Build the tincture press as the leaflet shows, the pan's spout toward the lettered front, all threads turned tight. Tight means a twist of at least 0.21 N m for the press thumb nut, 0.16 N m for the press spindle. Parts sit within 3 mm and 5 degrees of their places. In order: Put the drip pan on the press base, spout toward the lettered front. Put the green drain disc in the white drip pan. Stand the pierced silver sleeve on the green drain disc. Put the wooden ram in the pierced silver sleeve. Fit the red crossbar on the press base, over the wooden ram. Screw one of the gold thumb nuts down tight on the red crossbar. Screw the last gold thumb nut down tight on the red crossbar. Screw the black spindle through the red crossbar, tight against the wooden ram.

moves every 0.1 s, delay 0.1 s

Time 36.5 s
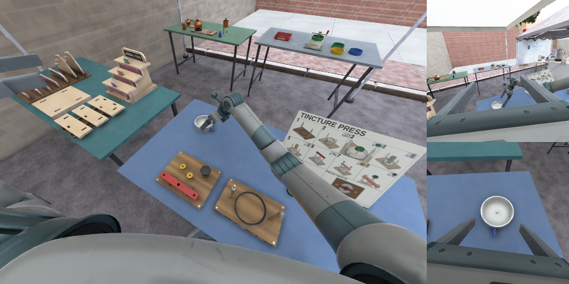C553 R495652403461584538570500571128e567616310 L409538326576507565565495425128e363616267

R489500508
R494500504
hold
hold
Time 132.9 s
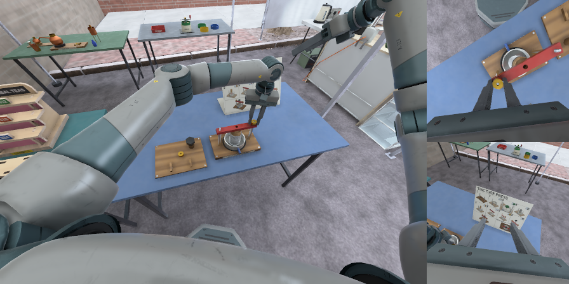C553 R592562416464571561586500551071e631562305 L552630376500600500405500531028e472559344

L498499498500556501500
L498499498500537500500
L499499499500519500500
hold
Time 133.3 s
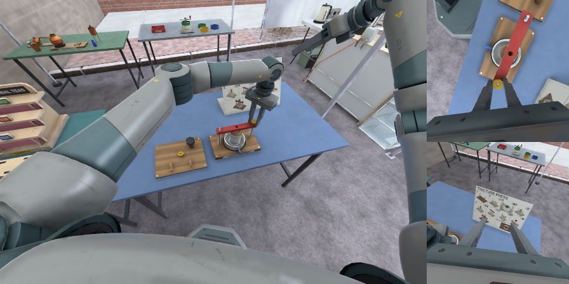C553 R592562416464571561586500551071e631562306 L552630376500600500431500573029e472558345

L499499499500502500490
hold
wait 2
L499499499500506500500
L499499499500511500500
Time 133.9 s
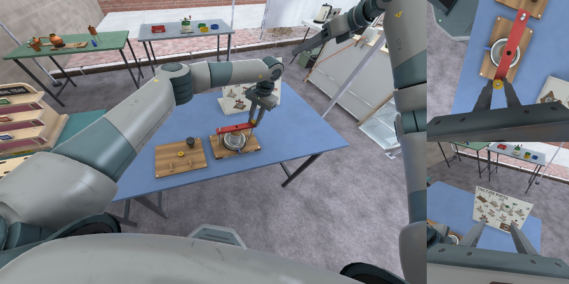C553 R592562416464571561586500551071e631562306 L552630376500600500433500575029e473558345

L499499499500510500500
hold
hold
hold
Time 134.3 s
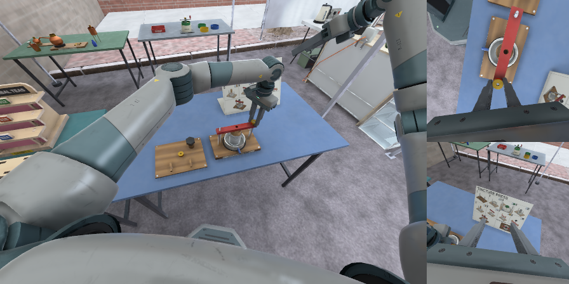C553 R592562416464571561586500551071e631562306 L552630376500600500440500580029e473558345

L499499499501507500500
L499499499501512500500
L499499499500511499500
hold
L499499499500502500500
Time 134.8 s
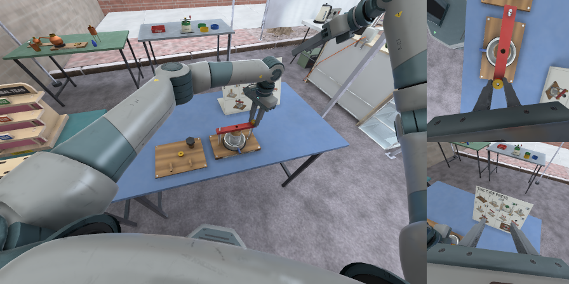C553 R592562416464571561586500551071e631562306 L552630376500600500448500586028e472558345

hold
hold
L498499498500500500511
hold
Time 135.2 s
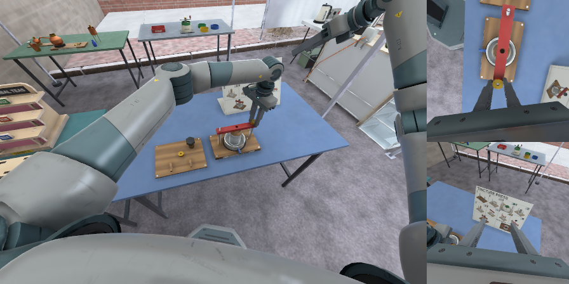C553 R592562416464571561586500551071e631562306 L552630376500600500449500586037e473558345

hold
L499498499
L499498499500497500500
L499498499500481500500
L499499499500462500500
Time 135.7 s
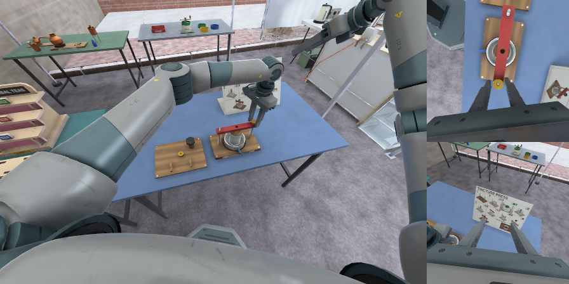C553 R592562416464571561586500551071e631562306 L552630376500600500447500585039e473558345

L499499499501449500500
L498499499501444500500
L498499499500443499500e503507500
L498499499500446499500
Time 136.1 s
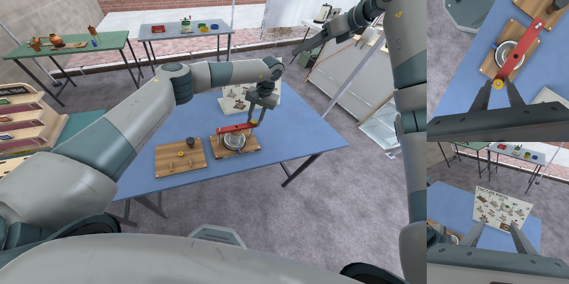C553 R592562416464571561586500551071e630562306 L552630376499600500408499540039e473558345

L499499499500462499500
L499498499
L499499499500494500500
L499499499500499500483
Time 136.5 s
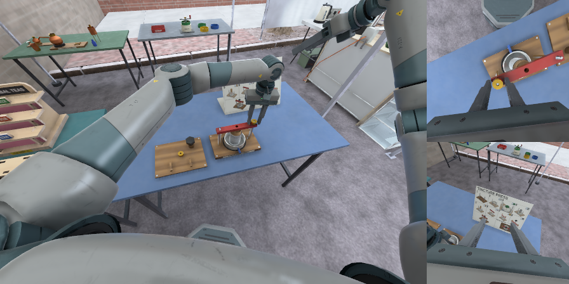C553 R592561416464571561586500551071e630562306 L552629376500600500400500499039e472559345

hold
hold
hold
L498499499500501500500
L498499499500506500492
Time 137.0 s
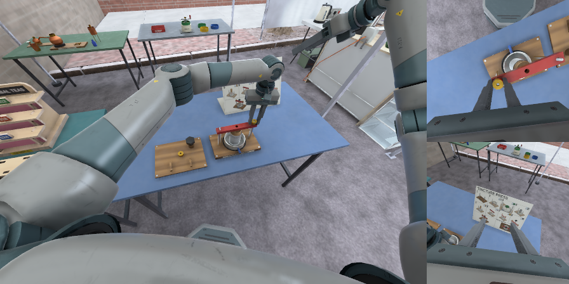C553 R592561416464571561586500551071e630562306 L552629376500600500400500499028e472559345

L498499499500511500500
L498499499500511500500
hold
hold
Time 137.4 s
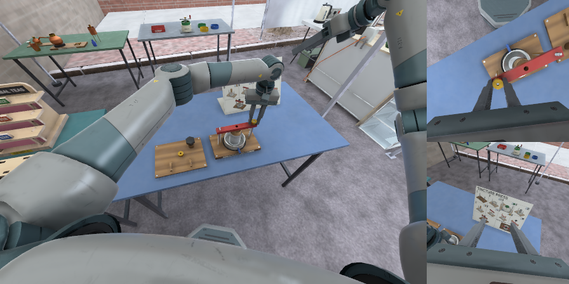C553 R592561416464571561586500551071e630562306 L552629376500600500400500508028e472559345

hold
L498499498500501500511
hold
hold
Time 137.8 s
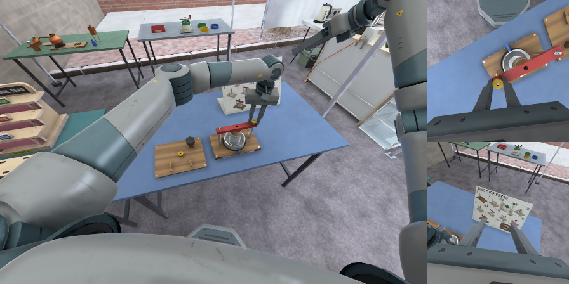C553 R592561416464571561586500551071e630562306 L552629376500600500400500509039e472559345

hold
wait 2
L499491499
L498482498
L492469497500494500500
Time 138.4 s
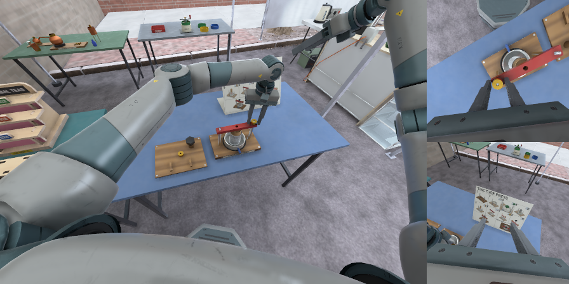C553 R592561416464571561586500551071e630562306 L552628376500600500400500509039e472557345

L484464494500486500513
L468467491500472500500
L454476487500460500500
L443488484500451500500
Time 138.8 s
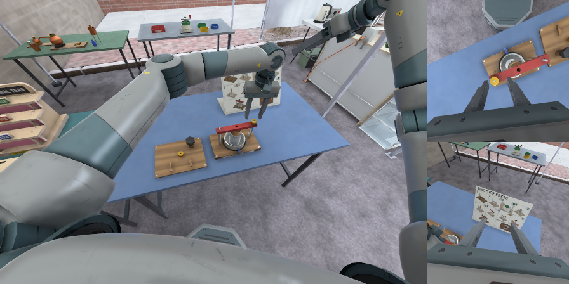C553 R592561416464571561586500551071e630562306 L545617374500600501401500488052e461552347

L440496483500448500500
L439504482499446500500
L439508482499446500500
L439511482499445499500
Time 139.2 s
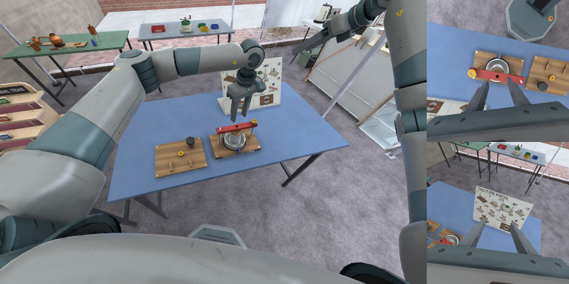C553 R592561416464571561586500551071e631562306 L525616369500600501427501432052e439553349

L439512482499445500500
L438513482499445500500
L439513482499446500500
L439513483499446500500
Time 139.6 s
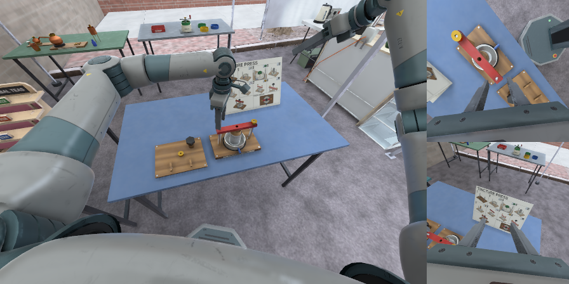C553 R592561416464571561586500551071e631562306 L504620363500600501485501401052e418556345

L440514482499446500500
L440516483499446500500
L440520483499446500500
L442526484500448500500
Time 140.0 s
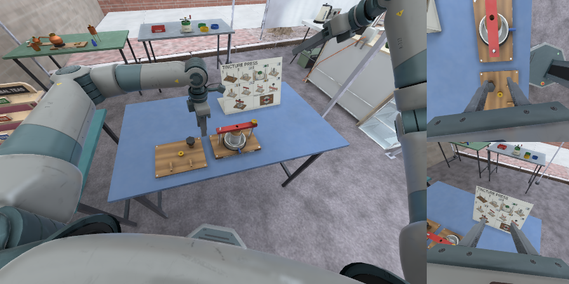C553 R592561416464571561586500551071e631562306 L483626357500600500548500413052e397561338

L445532484500451500500
L452540486500457500500
L460545488499463500500
L471546491499474501500
